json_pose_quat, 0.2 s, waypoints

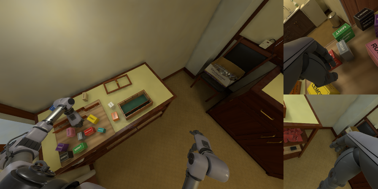R 350 -269 1103, 0 0 -100, 100 0 0, 96, tips 15 -12 123, 26 105 124, 5 106 125, -16 106 122, -40 102 103. L 199 566 964, -1 0 -100, 61 79 -1, 13, tips 15 -32 124, 22 -61 125, 5 -61 125, -11 -40 66, -27 -38 59. Base. Camera 221 22 1783, 44 16 -88, 34 -94 0
{"right": {"position": [0.350, -0.269, 1.103], "rotation": [0.001, -0.707, -0.707, 0.000], "gripper": 0.096, "thumb": [0.015, -0.012, 0.123], "index": [0.026, 0.105, 0.124], "middle": [0.005, 0.106, 0.125], "ring": [-0.016, 0.106, 0.122], "little": [-0.040, 0.102, 0.103]}, "left": {"position": [0.199, 0.566, 0.964], "rotation": [0.002, -0.322, -0.947, 0.002], "gripper": 0.013, "thumb": [0.015, -0.032, 0.124], "index": [0.022, -0.061, 0.125], "middle": [0.005, -0.061, 0.125], "ring": [-0.011, -0.040, 0.066], "little": [-0.027, -0.038, 0.059]}, "base": [0.000, 0.000, 0.000]}

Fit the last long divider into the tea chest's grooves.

{"right": {"position": [0.350, -0.270, 1.103], "rotation": [0.000, -0.708, -0.706, 0.001]}, "left": {"position": [0.200, 0.565, 0.964], "rotation": [0.001, -0.322, -0.947, 0.003], "thumb": [0.015, -0.032, 0.125], "middle": [0.005, -0.060, 0.125], "ring": [-0.012, -0.040, 0.066]}, "base": [-0.011, 0.052, -0.001]}
